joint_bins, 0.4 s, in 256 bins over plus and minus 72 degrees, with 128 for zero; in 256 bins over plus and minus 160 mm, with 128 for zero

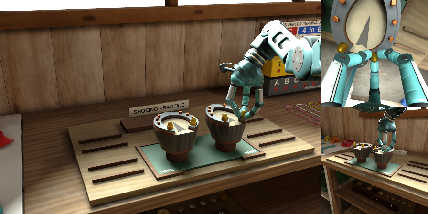R joints 16 61 37 41 -103 87, 645 -86 1028, 0 0 -100, -8 -100 0, 14, tips 0 -15 151, 13 7 151, -13 8 151. Torso joints 754. Base. Camera -151 411 1417, 89 -26 -38, -28 -96 0

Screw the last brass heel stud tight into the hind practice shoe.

128 120 145 129 132 147 20 128 137 121 118 123 118 138 122 118 128 128 128 128
